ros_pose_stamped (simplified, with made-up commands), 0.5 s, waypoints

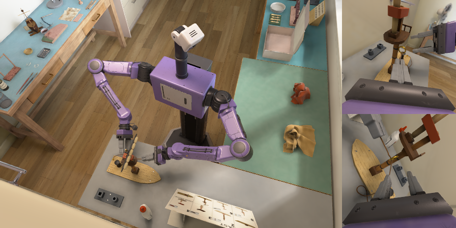R 505 -148 188, 79 44 -43, 54 -15 83, 44. L 490 -19 183, 51 -80 -33, -84 -54 -1, 1. Base. Camera 768 409 1380, -43 -31 -85, -49 87 -7
right_pose: {position: {x: 0.5050, y: -0.1478, z: 0.1879}, orientation: {x: 0.566, y: 0.628, z: 0.504, w: 0.175}}
right_gripper: {position: 0.0442}
left_pose: {position: {x: 0.4897, y: -0.0192, z: 0.1831}, orientation: {x: 0.713, y: -0.396, z: 0.510, w: 0.275}}
left_gripper: {position: 0.0010}
base: {forward: 0.0000, left: 0.0000, turn_left: 0.000}

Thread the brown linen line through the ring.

right_pose: {position: {x: 0.5218, y: -0.2241, z: 0.1817}, orientation: {x: 0.726, y: 0.510, z: 0.454, w: -0.078}}
right_gripper: {position: 0.0800}
left_pose: {position: {x: 0.4559, y: 0.0704, z: 0.1462}, orientation: {x: 0.754, y: -0.474, z: 0.390, w: 0.235}}
left_gripper: {position: 0.0005}
